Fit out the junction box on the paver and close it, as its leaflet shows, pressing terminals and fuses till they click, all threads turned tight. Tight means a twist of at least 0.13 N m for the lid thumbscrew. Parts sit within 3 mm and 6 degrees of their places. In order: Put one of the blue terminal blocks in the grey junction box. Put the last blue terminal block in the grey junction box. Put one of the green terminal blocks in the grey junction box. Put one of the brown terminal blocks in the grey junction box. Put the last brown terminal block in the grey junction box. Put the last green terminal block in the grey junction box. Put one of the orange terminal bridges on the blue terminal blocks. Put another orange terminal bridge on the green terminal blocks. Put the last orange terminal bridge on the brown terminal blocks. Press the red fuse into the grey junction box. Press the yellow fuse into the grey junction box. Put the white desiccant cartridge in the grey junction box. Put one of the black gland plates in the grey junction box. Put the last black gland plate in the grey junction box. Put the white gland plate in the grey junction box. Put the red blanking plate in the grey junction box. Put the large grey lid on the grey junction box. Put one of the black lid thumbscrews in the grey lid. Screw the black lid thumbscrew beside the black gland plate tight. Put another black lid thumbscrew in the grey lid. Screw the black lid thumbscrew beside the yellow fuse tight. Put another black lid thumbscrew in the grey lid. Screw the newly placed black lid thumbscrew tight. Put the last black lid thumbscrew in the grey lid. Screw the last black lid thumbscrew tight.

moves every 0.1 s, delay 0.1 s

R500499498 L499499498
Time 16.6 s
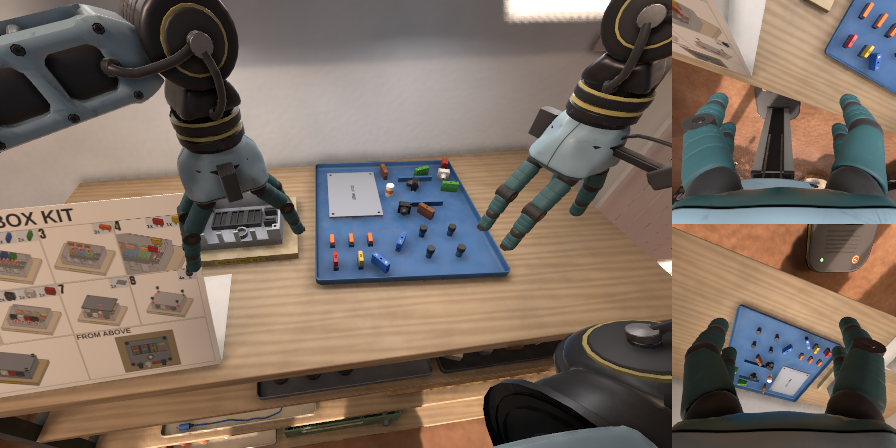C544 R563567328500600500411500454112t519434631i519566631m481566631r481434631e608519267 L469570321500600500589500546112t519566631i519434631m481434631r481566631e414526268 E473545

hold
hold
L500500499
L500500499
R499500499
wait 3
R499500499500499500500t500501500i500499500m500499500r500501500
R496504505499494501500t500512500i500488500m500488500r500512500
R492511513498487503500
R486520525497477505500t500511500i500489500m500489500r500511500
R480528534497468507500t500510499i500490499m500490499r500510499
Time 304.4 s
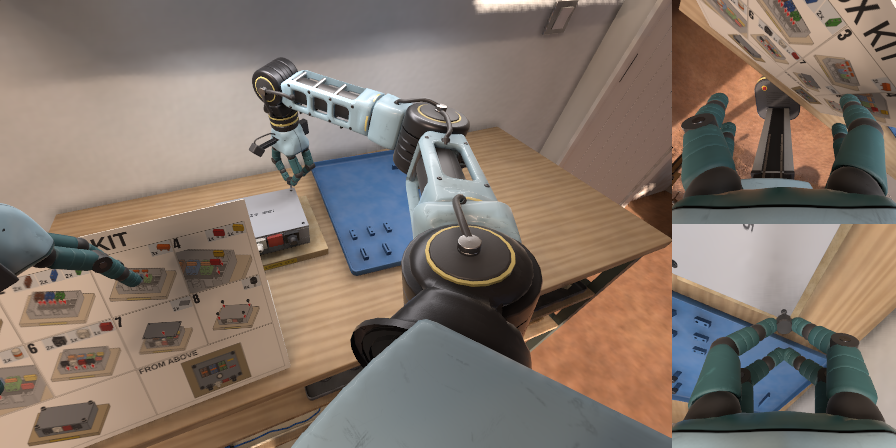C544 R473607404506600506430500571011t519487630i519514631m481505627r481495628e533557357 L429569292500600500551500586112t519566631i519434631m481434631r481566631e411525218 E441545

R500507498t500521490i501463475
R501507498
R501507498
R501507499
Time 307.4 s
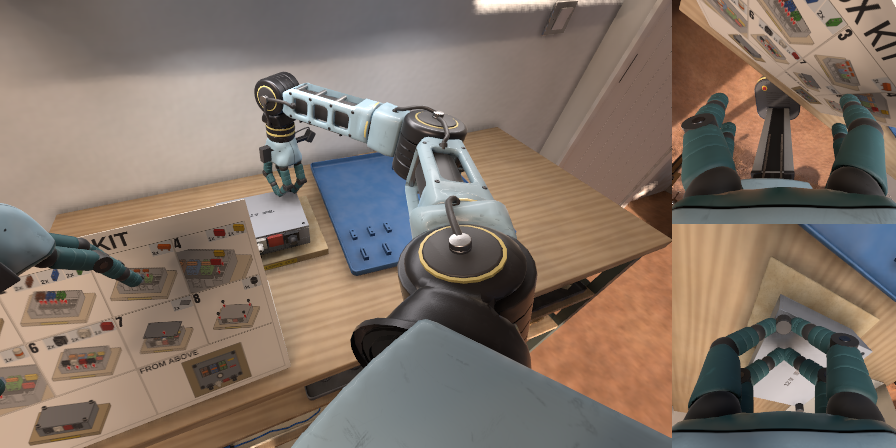C544 R466612398494600496555500416011t518486630i519513631m481505627r481495628e533560357 L429570293500600500551500586112t519566631i519434631m481434631r481566631e411525219 E441545

R499501510500582501500
R502501510500582501500
R504501510500582500500
R507501509500582500500
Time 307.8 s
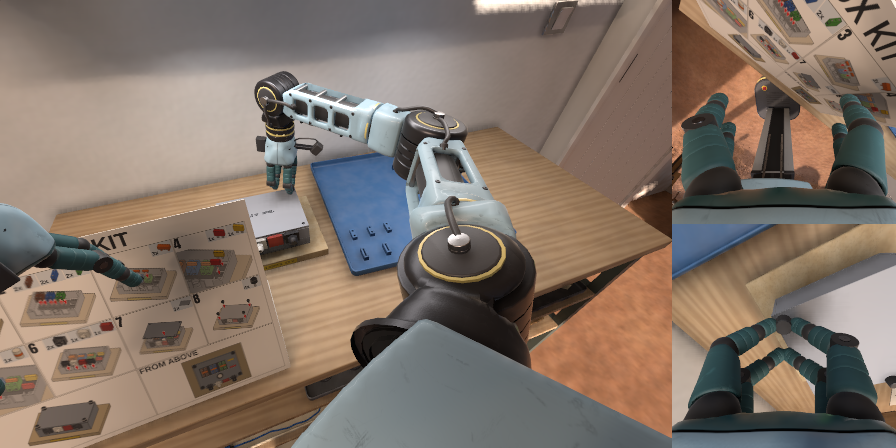C544 R466612402492600502472500404011t518486630i519513631m481505627r481495628e533560357 L429570293500600500551500586112t519566631i519434631m481434631r481566631e411525219 E441545

R509501507500582500500
R510501505500582501500
R511501503500581500500
R511501501500573500500
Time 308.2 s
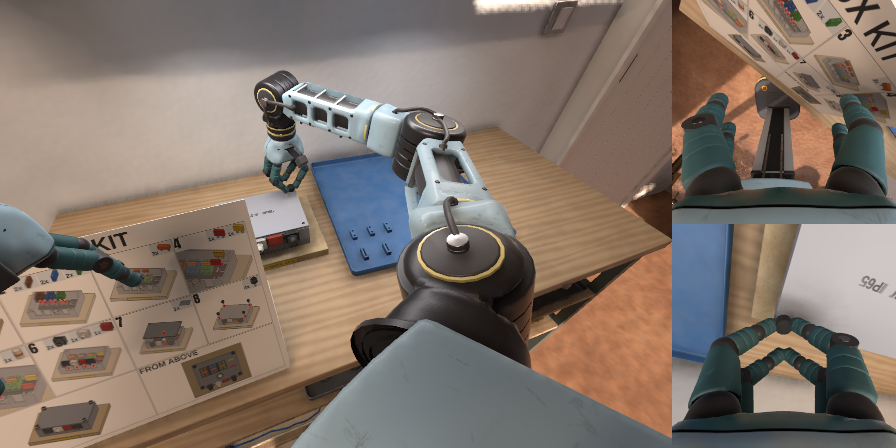C544 R468612404496600507414500449011t518486630i519513631m481505627r481495628e533560357 L429570292500600500551500586112t519566631i519434631m481434631r481566631e411525219 E441545

R510501499500561500500t500517493i501471483m500481488r500519488
R507501498501541500500t500506498i500489496m500493497r500507497
R504501498501523500500t500499500i500501500m500501500r500499500
Rt500497500i500503500m500503500r500497500
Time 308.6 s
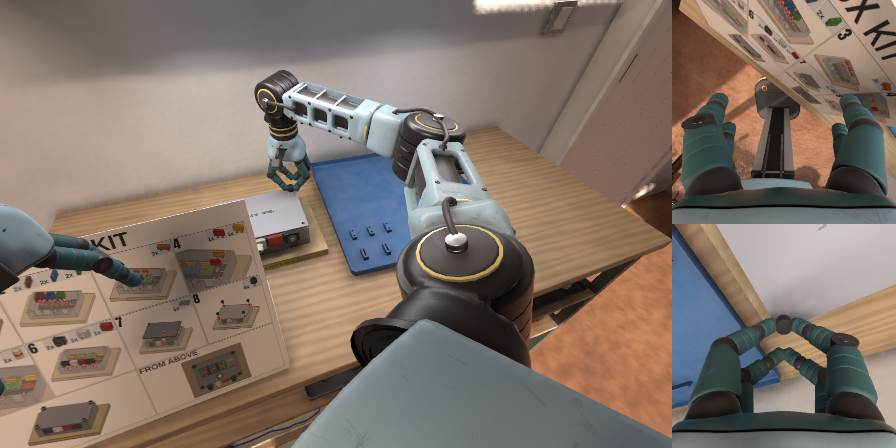C544 R470612405501600508401500515011t518486630i519514631m481505628r481495628e533561357 L429570292500600500551500586112t519566631i519434631m481434631r481566631e411525219 E441545

Rt500496500i500504500m500504500r500496500
hold
R501500499
Rt500501500i500504501
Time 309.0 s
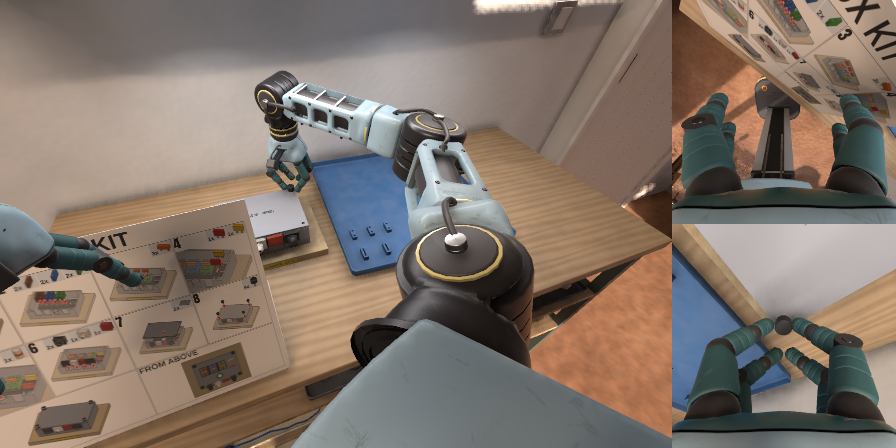C544 R471612405502600508403500523018t518482630i519516630m481510628r481490628e533561357 L429570293500600500551500586112t519566631i519434631m481434631r481566631e411525219 E441545

R500500499500498500500t500498500i500508501m500507501r500493501
R498500499500484500500t500497500i500509501m500510502r500490502e498497501
R495499499500466500500t501496500i500510501m500510502r500490502
R492498498500446500500i500509502m500508502r500492502
R490498496501432500500
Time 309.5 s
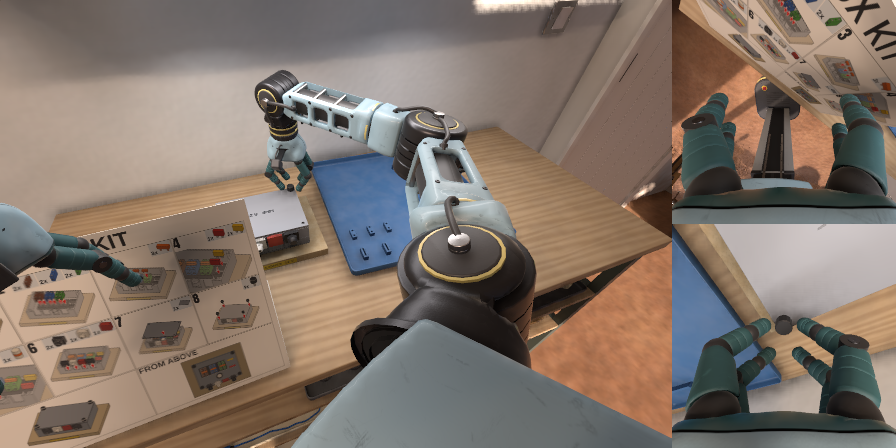C544 R470612405500600508400500504027t518479631i519522630m481518630r481482630e533560357 L428569293500600500551500586112t519566631i519434631m481434631r481566631e411525219 E441545

R490498494501424500500t500499501i500505502m500503501
R491498492501421500500i500503501
R493498490501419500500i500501500
R494497489501419500500m500501500r500499500
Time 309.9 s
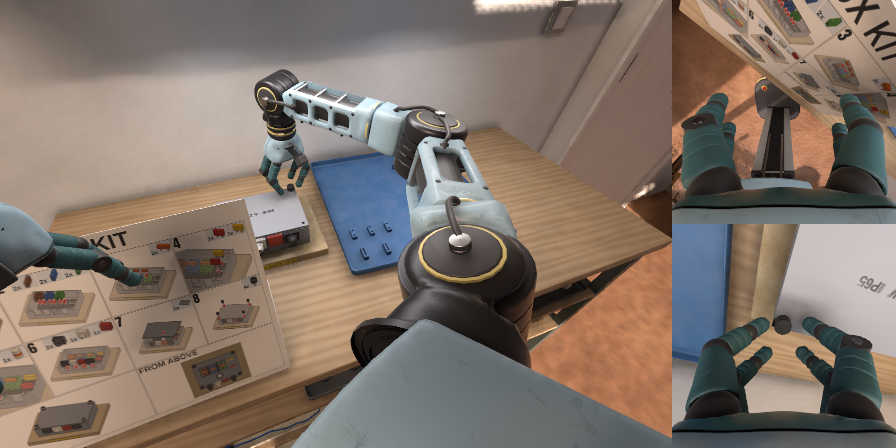C544 R467611404494600506426500432034t519477631i519527632m481522631r481478631e534560357 L429569292500600500551500586112t519566631i519434631m481434631r481566631e411525218 E441545

R496497488501418500500i500498500
R498497487500418500500i500496499
R501498487500418500500
R504498487500418500500i500496499
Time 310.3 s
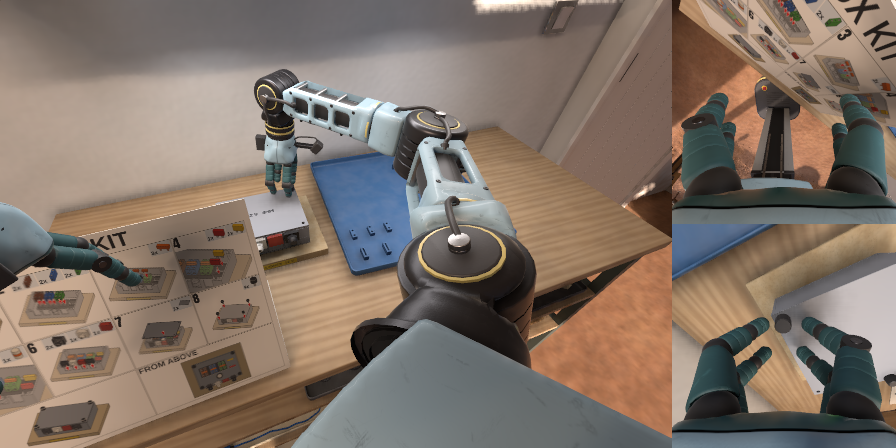C544 R465611400492600500504500400032t519477631i519525631m481522631r481477631e534560357 L429569292500600500551500586112t519566631i519434631m481434631r481566631e411525218 E441545

R506499488500419500500i500498500
R508499490500419500500
R510499492500418500500e498498500
R511499494500418500500e499495500
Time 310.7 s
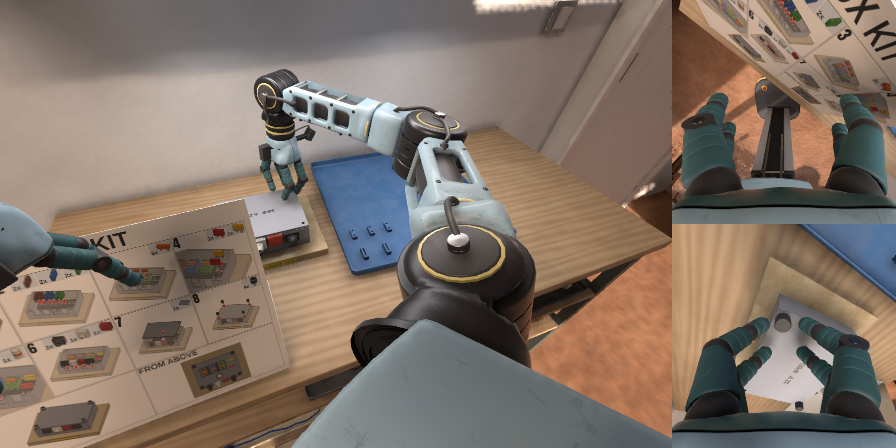C544 R467611397495600493578500438029t519477631i519523631m481523631r481477631e533560357 L429569292500600500551500586112t519566631i519434631m481434631r481566631e411525218 E441545

R512499496500418500500e497496501
R513499498500418500500
R512499501500419500500
R511499504500419500500
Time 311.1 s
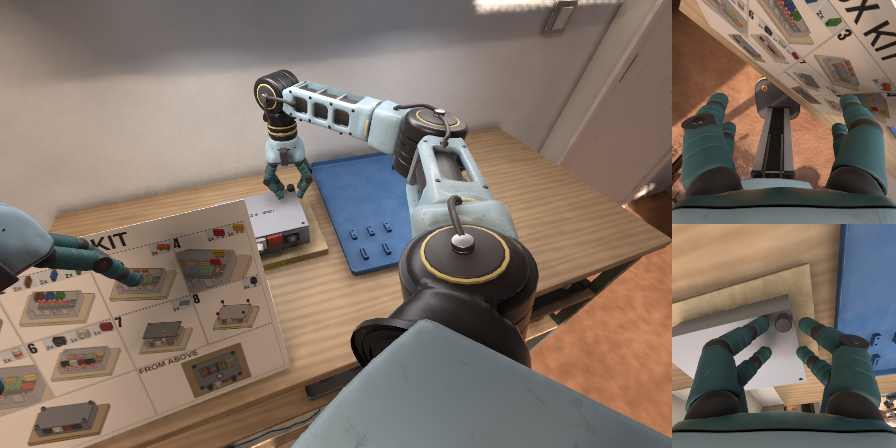C544 R471611396503600492595500530029t519477631i519523631m481523631r481477631e533559357 L429570292500600500551500586112t519566631i519434631m481434631r481566631e411525218 E441545

R510499506500419500500
R508499507500418500500
R506499509500418500500
R503498510500418500500
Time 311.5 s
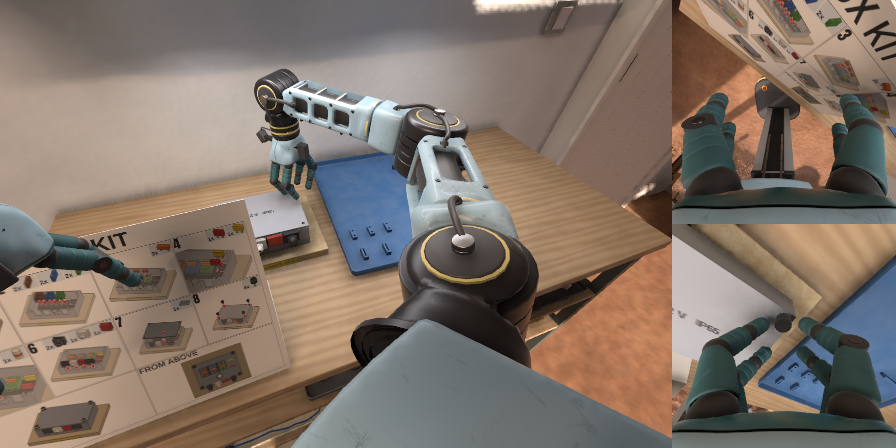C544 R474611398507600496549500587029t519477631i519523631m481523631r481477631e533559357 L429570292500600500551500586112t519566631i519434631m481434631r481566631e411525218 E441545

R501498511500418500500
R498499510500420500500t500502500i500499500m500499500r500501500
R497499508501428500500t500506498i500493498m500493498r500507498
R496499506501440500500t500501500i500499500m500499500r500501500
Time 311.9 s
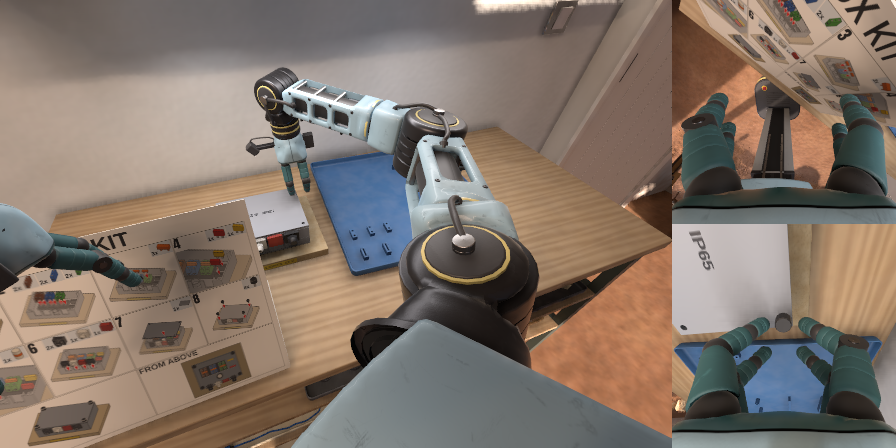C544 R474611403507600503457500590026t519479631i519522631m481521631r481478631e533559357 L429570292500600500551500586112t519566631i519434631m481434631r481566631e411525218 E441545

R498499503501459500500t500501500i500499500m500499500r500501500
R499499501t500498501
hold
hold
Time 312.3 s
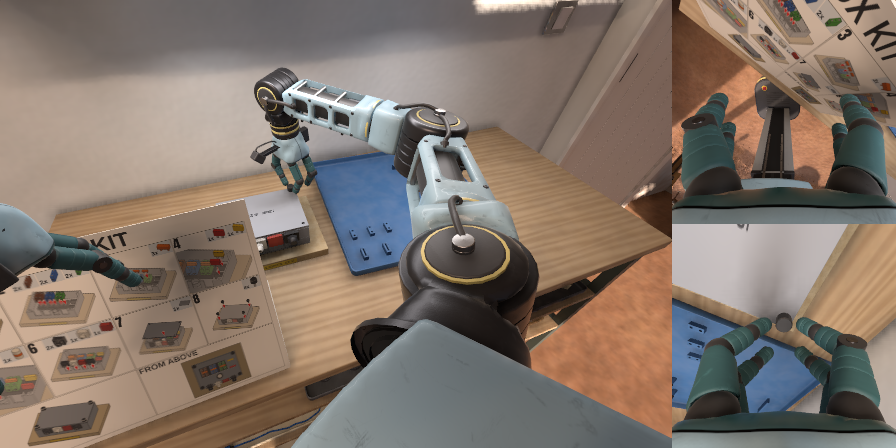C544 R473611404506600506429500570025t519480631i519520631m481520631r481480631e533559357 L429569292500600500551500586112t519566631i519434631m481434631r481566631e411525218 E441545

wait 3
R501499499t500503499i500497499m500497499r500503499
R502499499t500509497i500489497m500489497r500511497
Rt500506499i500496500m500496500r500504500
Rt500504501i500497501m500497501r500502501
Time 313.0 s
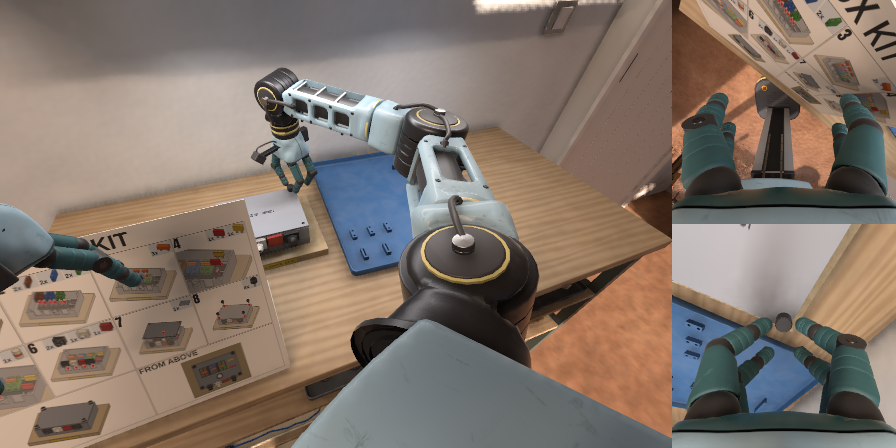C544 R473611404506600506428500569020t519482631i519518630m481518630r481482630e534559357 L429570292500600500551500586112t519566631i519434631m481434631r481566631e411525218 E441545

Rt500497501i500503501m500499502r500501502
Rm500498501r500502501
R501500499t500506498i500492497m500493498r500507498
Rt500520492i500472487m500476487r500524487
Rt500530484i500459473m500463473r500537473
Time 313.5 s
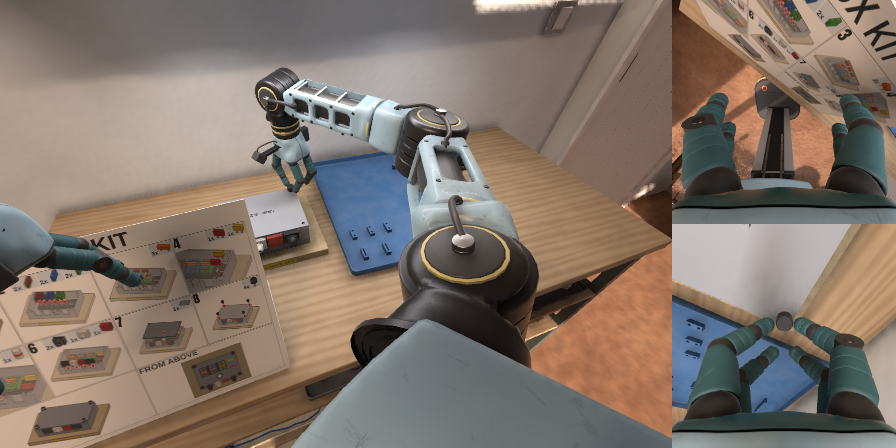C544 R473611404505600506428500569018t519483631i519517631m481513631r481487631e534559357 L429570292500600500551500586112t519566631i519434631m481434631r481566631e411525218 E441545

R501499498500502500500t500530481i500457468m500465471r500535471
R502499496500516500500t500528483i500459471m500470476r500530477
R503498494500534500500t500526485i500461473m500472479r500528479
R504498491500554500500t500525486i500462474m500473480r500527480
